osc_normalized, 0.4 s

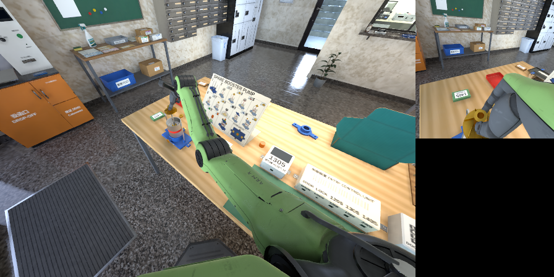R 744 91 238, 5 45 -89, 100 -10 1, 8, tips 16 31 124, 15 63 125, 7 45 63, -10 44 56. Base. Head -8 48. Camera 128 -11 653, 66 -9 -74, -14 -99 0

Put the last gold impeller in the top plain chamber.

[0.000, -0.006, -0.146, 0.028, -0.013, -0.026, 1.00, -0.010, -0.002, -0.004, 0.000, 0.000, 0.000, 0.000, 0.000, 0.000, 0.000, 0.000, 0.000, 0.000, 0.000, 0.000, 0.000, 0.000]
